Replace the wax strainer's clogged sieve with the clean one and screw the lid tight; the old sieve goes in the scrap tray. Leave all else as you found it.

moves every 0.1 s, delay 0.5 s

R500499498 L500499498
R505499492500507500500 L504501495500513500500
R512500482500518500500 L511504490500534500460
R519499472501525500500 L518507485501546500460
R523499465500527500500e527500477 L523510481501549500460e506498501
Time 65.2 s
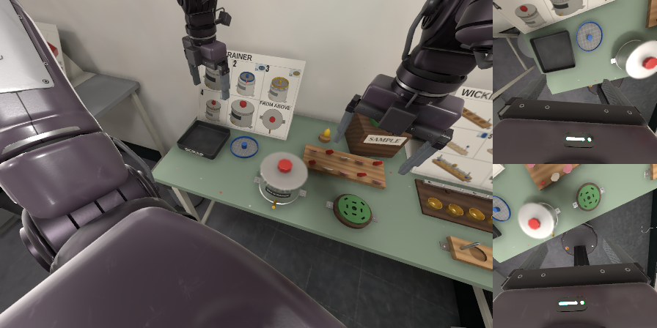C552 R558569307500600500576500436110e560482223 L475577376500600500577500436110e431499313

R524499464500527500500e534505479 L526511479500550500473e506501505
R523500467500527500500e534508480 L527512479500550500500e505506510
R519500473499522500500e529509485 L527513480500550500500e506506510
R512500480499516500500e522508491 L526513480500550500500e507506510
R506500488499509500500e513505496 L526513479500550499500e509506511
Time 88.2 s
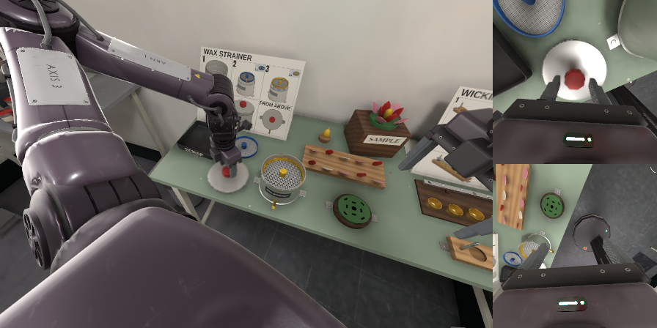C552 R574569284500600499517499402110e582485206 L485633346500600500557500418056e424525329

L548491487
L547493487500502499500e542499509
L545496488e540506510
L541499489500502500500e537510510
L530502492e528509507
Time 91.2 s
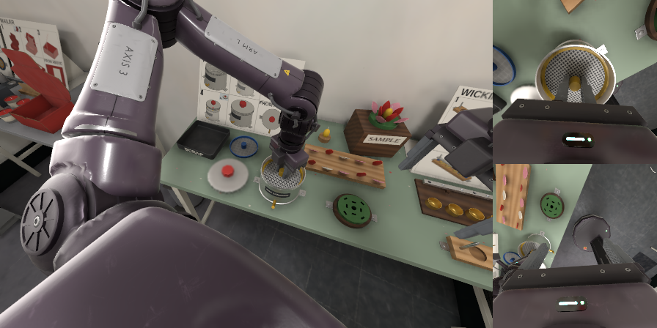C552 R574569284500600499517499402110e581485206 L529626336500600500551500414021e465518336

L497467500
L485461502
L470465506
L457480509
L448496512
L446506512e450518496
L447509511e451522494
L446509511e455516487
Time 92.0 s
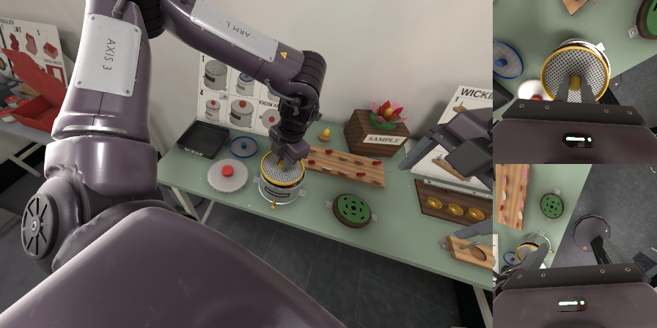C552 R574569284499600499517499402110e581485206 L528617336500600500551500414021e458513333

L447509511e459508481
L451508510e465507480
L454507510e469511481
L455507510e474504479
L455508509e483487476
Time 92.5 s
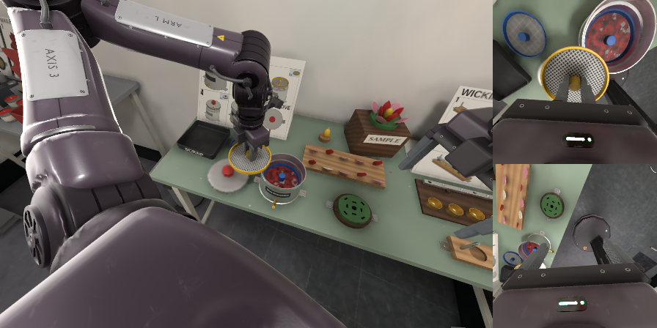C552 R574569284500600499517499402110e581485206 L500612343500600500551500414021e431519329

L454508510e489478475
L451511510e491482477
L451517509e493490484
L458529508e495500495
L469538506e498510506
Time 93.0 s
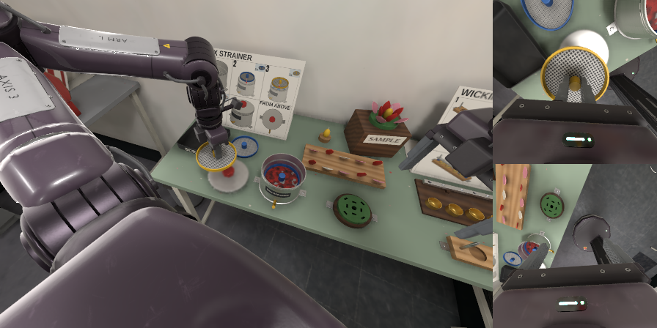C552 R574569284499600499517499402110e582485206 L474618349500600499551499414021e411525318

L485541502
L496536500
L501525498
L501513497501500500513
L500504498
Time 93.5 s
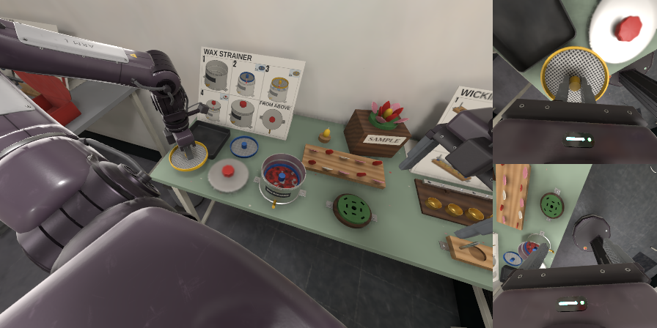C552 R575569284499600499517500402110e582485206 L451625355500600500551500414021e406518308

hold
hold
hold
hold
hold
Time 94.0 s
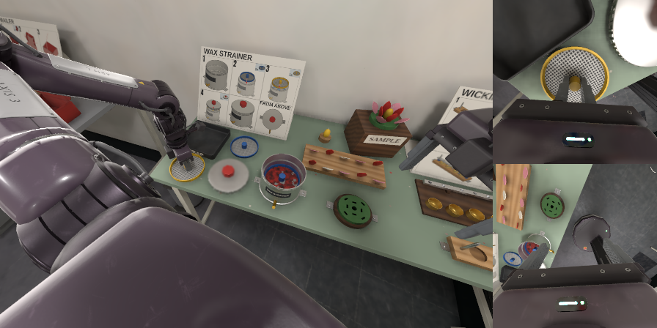C552 R575569284500600499517499402110e582485205 L445644356500600500551500414021e406526313

hold
hold
L500483499
L501466499500500500510
L508456497
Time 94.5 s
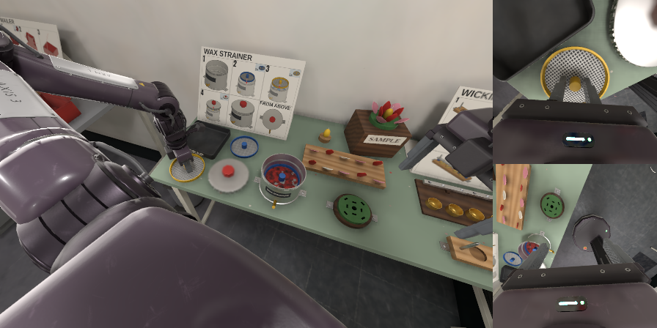C552 R575569284500600499517499402110e582485206 L445644356500600500551500414034e406526314

L516454494
L530463491
L543476489e505507513
L549487488e509517524
L549492488e512521528
L546494488e520511527
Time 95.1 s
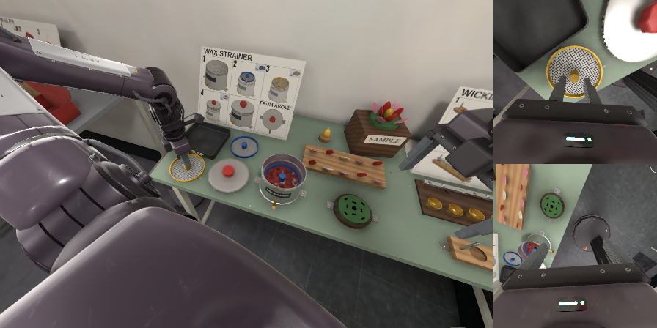C552 R575569284500600499517499402110e582485206 L446635356500600500551501414034e406519309

L543494488e529492523
L545494487e537480520
L550494487500500499500e546477519
L553494486
L554493486
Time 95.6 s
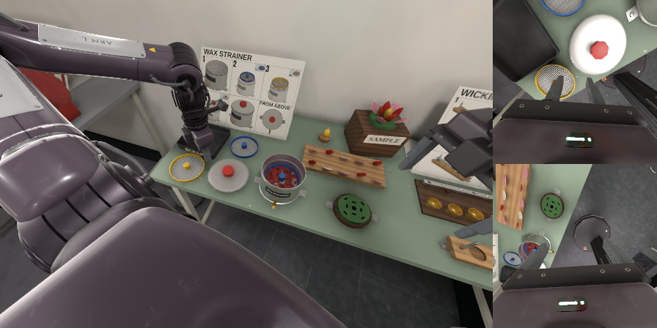C552 R575569284500600499517499402110e582485206 L469620350499600500551501414044e409523316

L554493487
L555494487e549496512
L553498486e546507514
L549507487e545512513
L540514490e539516512
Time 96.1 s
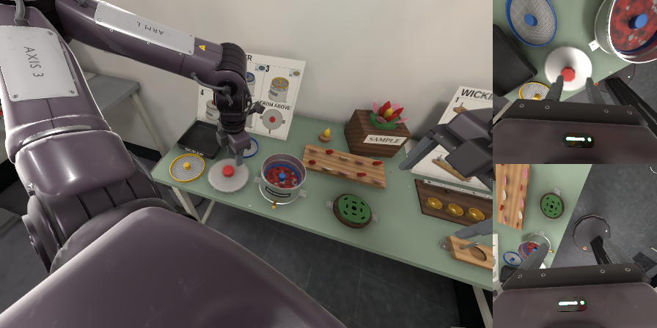C552 R574569284500600499517499402110e582485206 L491618345499600500552501414044e431514326

L524517494e526516509
L509515497
L502508499
hold
L499499499
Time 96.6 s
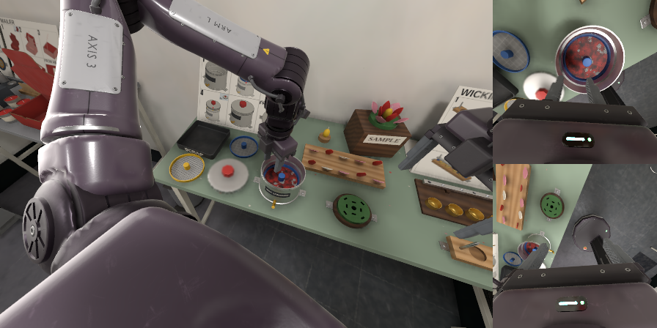C552 R574569284500600499517499402110e581485206 L523617337499600500551500414044e456513333

hold
hold
hold
L499510499
L499520498
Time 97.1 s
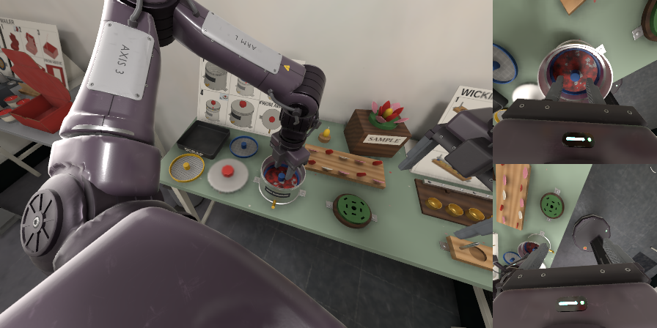C552 R574569284500600499517499402110e581485206 L529623336500600500551500414044e464518335

L500521499
L500516499
L500508499
L499502498
hold
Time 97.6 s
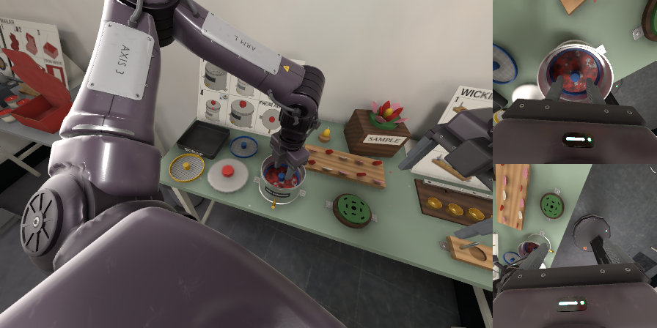C552 R574569284500600499517499402110e581485206 L529624336500600500551500414044e464518336

L499499499500500500469
hold
hold
hold
hold
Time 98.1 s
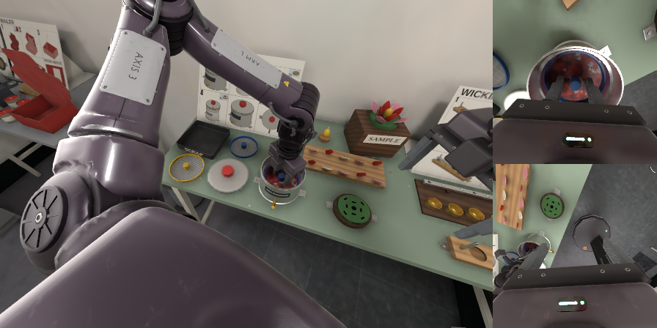C552 R574569284500600499517499402110e581485206 L529632335500600500551500414044e466522337

hold
hold
hold
L500484499
L500467499
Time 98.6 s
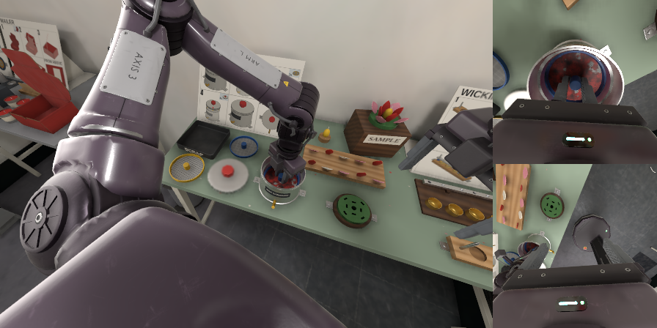C552 R574569284500600499517499402110e581485206 L529632336500600500551500414021e466522337

L498455499
L494452502
L481462513
L467478524
L460493530e465507499
L458503532
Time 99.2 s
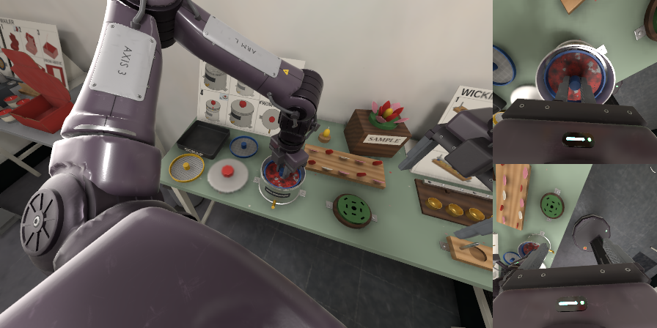C552 R574569284500600499517499402110e581485205 L529623335500600500551500414021e464518336

L457507532
L458508531
L459508530
L458508531
L458508531
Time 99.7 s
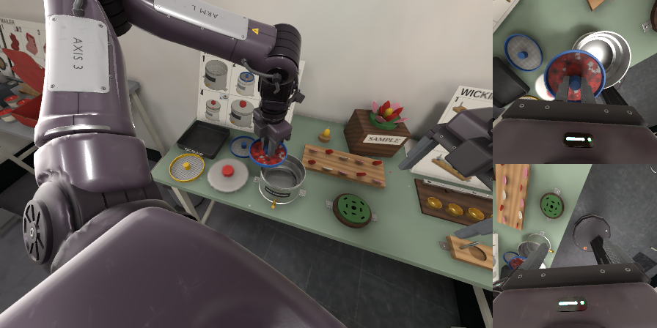C552 R574569284499600499517499402110e581485206 L515610347500600500551500414021e448513332

L458508531
L458508531
L459508531
L459509530
L459511529
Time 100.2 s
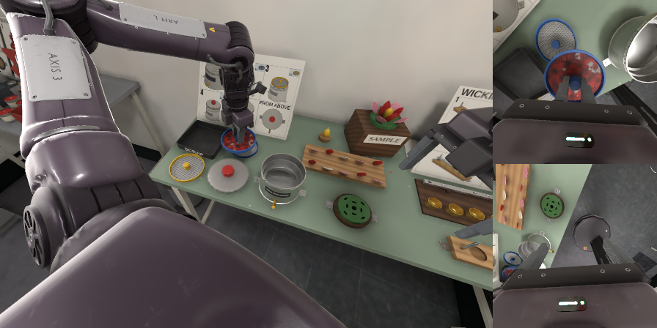C552 R574569284500600499517499402110e581485206 L492615365500600500551499414021e431520330

L463517527
L469522523
L481522514
L491518505
L497509500
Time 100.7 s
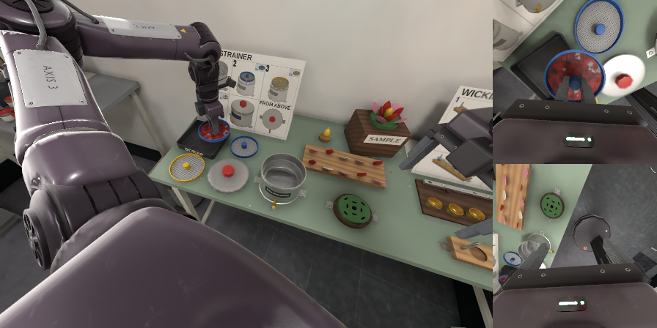C552 R574569284500600499517499402110e582485205 L469620382500600499551499414021e424526328

hold
L501498498
hold
hold
hold
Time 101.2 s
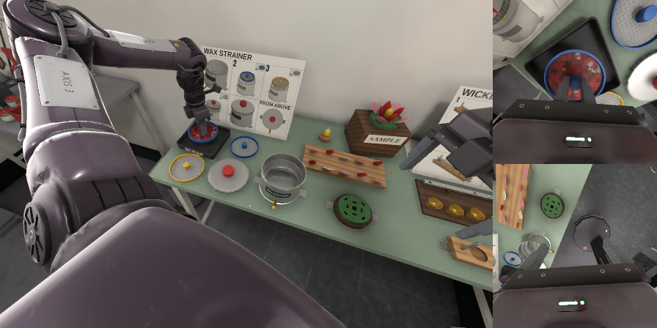C552 R575569284500600499517499402110e582485205 L457631391500600500551500414021e425530330

hold
hold
hold
L501511498
L501523498
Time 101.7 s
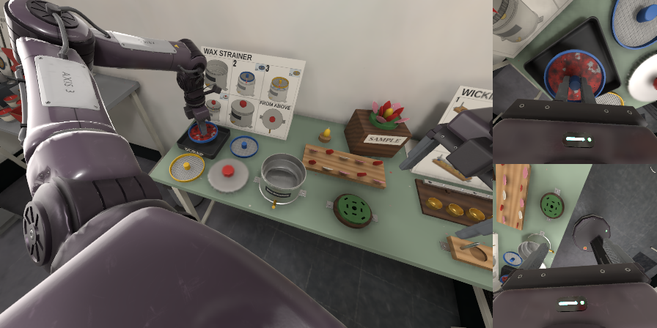C552 R574569284500600499517499402110e582485205 L457632391500600500551500414021e425530331

L499525498
L500520499501500500513
L500511498
hold
hold
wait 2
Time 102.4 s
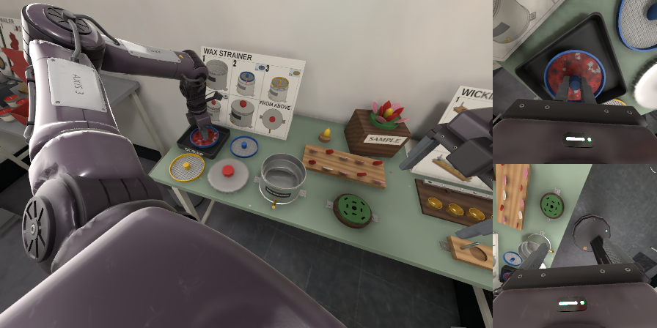C552 R574569284500600499517499402110e582485205 L457640391500600500551500414021e427533333

hold
L500498499
hold
hold
hold
L500485499
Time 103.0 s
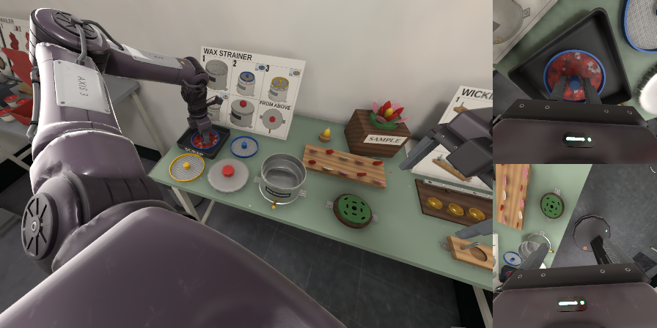C552 R574569284500600499517499402110e582485205 L457643391500600500551500414034e427534333

L501471498500500500510
L506461497
L512459495e499489496
L526468492e509488501
L539482489e519488506
L546492489
L548498489
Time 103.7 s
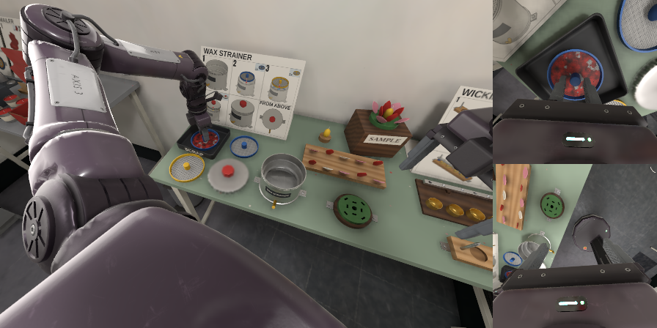C552 R574569284500600499517499402110e582485205 L458637391500600500551501414034e426532331

L547503488
L545507488
L539514489
L532520491
L519520495
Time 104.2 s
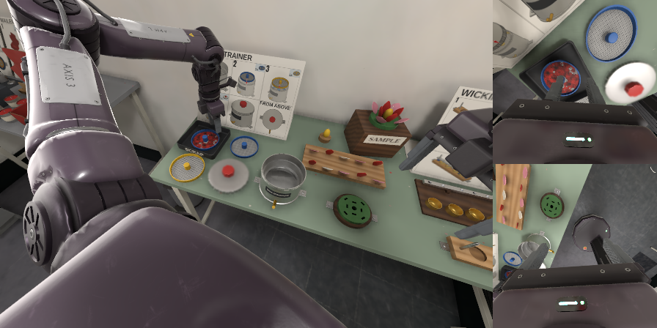C552 R575569284500600499517499402110e582485206 L474623388499600500551501414044e431526332

L508516498500500499500
L501508498
hold
hold
L500499499
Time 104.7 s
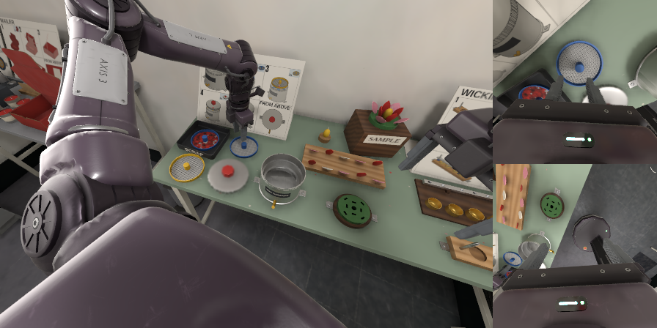C552 R574569284500600499517499402110e581485206 L496630382499600500551501414044e446526337

hold
hold
L500510499
L500520499
L500520499
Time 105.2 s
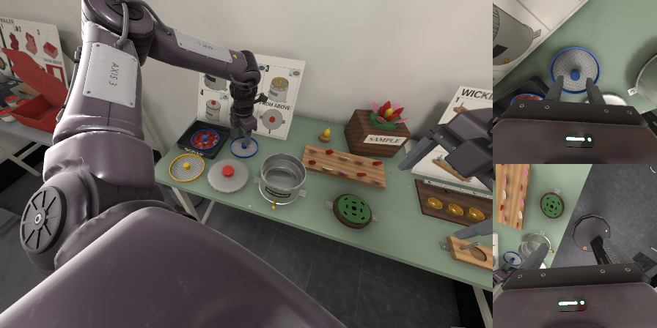C552 R574569284500600499517499402110e581485205 L498635382500600500551500414044e448528338

L501515499
L501508498
hold
hold
L500498499500500500469
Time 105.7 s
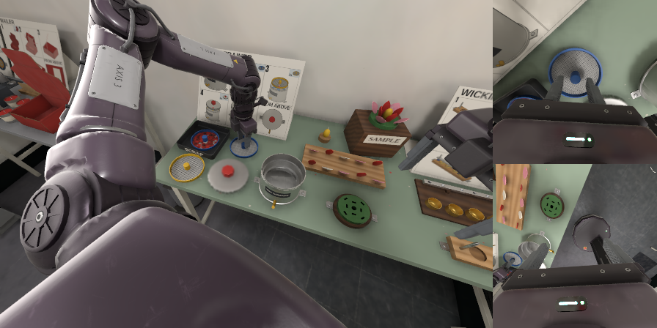C552 R574569284500600499517499402110e581485206 L498638382500600500551500414044e449530339

hold
hold
hold
hold
hold
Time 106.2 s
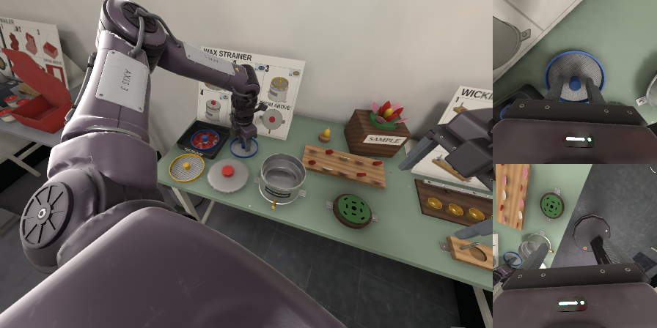C552 R574569284500600499517499402110e581485205 L498644382500600500551500414044e450532340

hold
hold
hold
L499499499500500500490
hold
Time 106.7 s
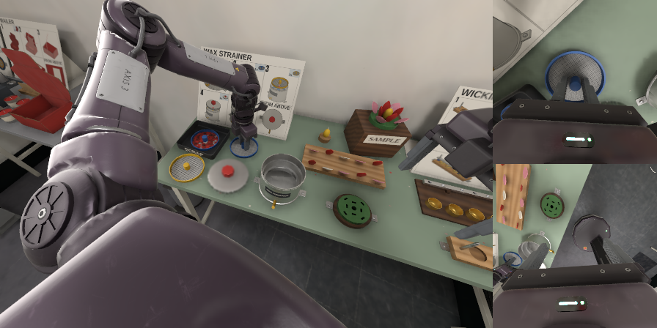C552 R574569284500600499517499402110e581485205 L498644382500600500551500414029e451532340

L500499498
hold
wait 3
L500485499
L500469498
L502457496
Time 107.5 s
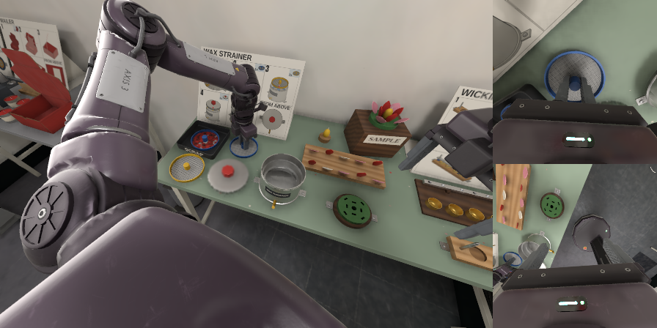C552 R574569284500600499517499402110e581485205 L498644382500600500551500414021e451532340

L504454491
L512459480
L520468468
L525477462
L527483459
L528487458
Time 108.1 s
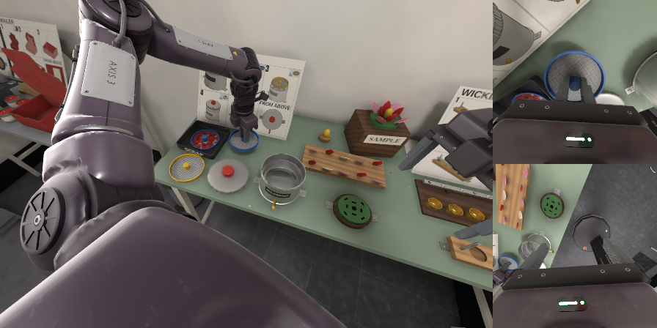C552 R574569284500600499517499402110e581485205 L499630381500600500551500414021e448527338

L528488457e513495500
L527489457e515496500
L527490457
L527493459
L524497463
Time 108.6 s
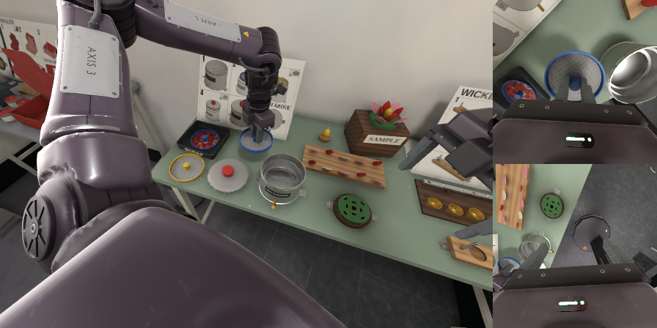C552 R574569284500600499517499402110e581485206 L509617366500600500551500414021e447519335

L517504473
L510508484
L504506493
hold
hold
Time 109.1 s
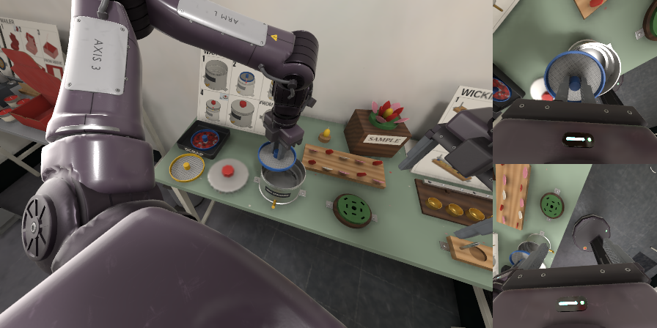C552 R574569284500600499517499402110e581485206 L526611341500600500551500414021e455515334

L499499498
L500500498
L500506499
L500512499
L500514499
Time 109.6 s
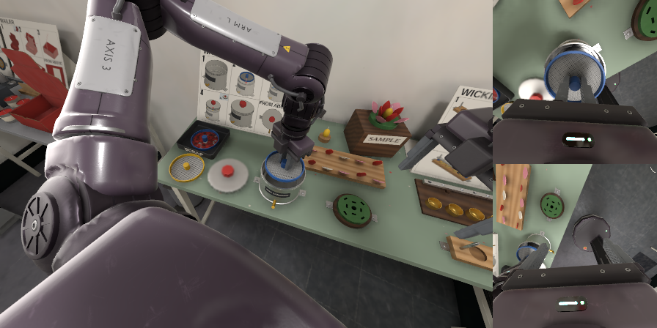C552 R574569284500600499517499402110e581485206 L530614335500600500551500414021e461515334

L500514499
L499515499
L499517499
L500518499
L500518499
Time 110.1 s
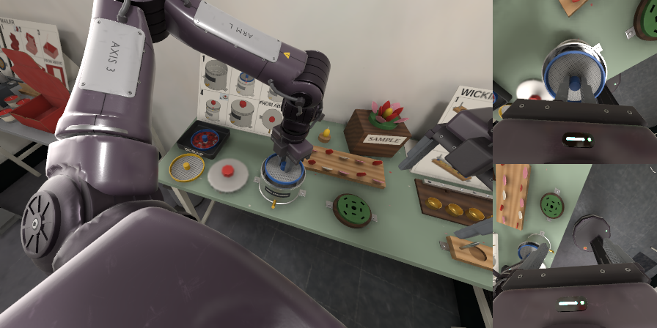C552 R574569284500600499517499402110e581485206 L530617335500600500551500414021e461516335

L499517499
L499514499501500500513
L500508498
L500502498
hold
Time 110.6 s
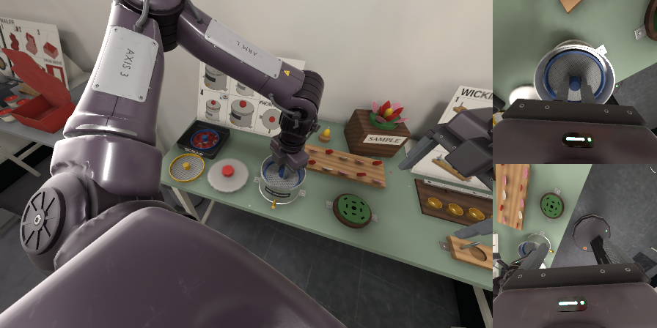C552 R574569284500600499517499402110e581485206 L530627335500600500551500414021e464520336

hold
hold
hold
hold
hold
hold
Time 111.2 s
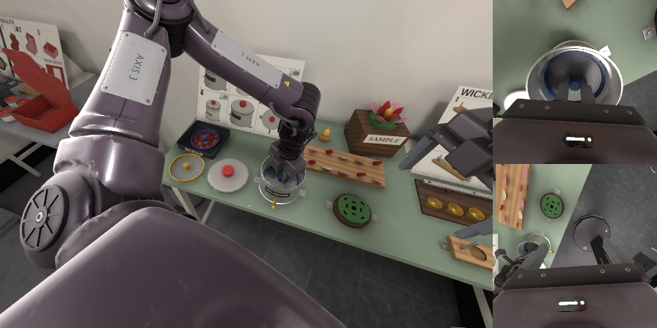C552 R574569284500600499517499402110e581485206 L530632335500600500551500414021e466523338

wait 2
L500483499e495496499
L498466500500500500510
L490458501
L478460503
L463473508
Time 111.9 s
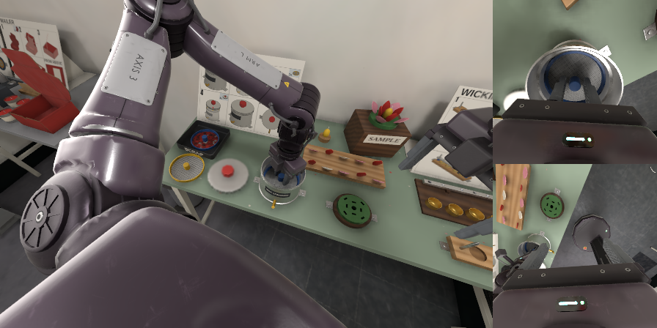C552 R574569284500600499517499402110e581485206 L529633335500600500551501414034e466523338

L451490511
L446502512
L447506512
L447507512e454514487
L447507512e456509482
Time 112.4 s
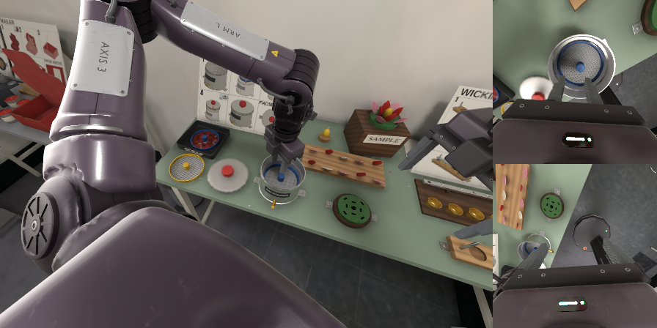C552 R574569284499600499517500402110e581485206 L523615337500600501551501414043e456516335

L447506511e458510479
L448506511e458524480
L457506509e466533484
L467505507e477524487
L472503506e486500486
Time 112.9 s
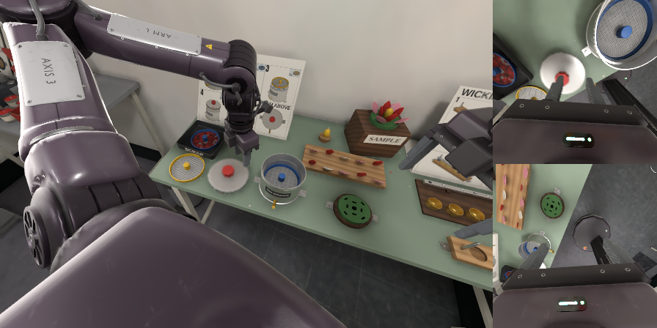C552 R574569284499600499517499402110e581485206 L494617344500600500551500414044e428522329

L471503505e493476483
L461506506e495464478
L452509509e495467476
L452516510e497480483
L459524509
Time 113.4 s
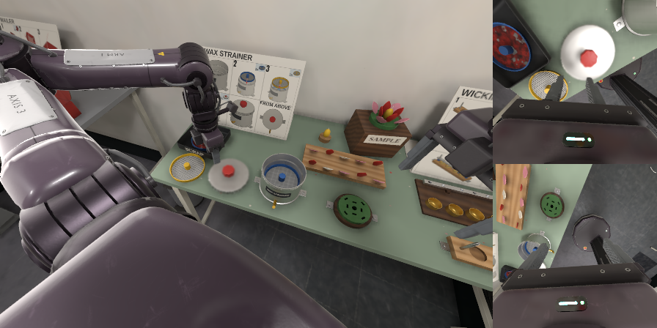C552 R575569284500600499517499402110e582485206 L472621349501600500551499414044e408536319

L475524505
L489520501500500500500
L498511499
hold
L500499498
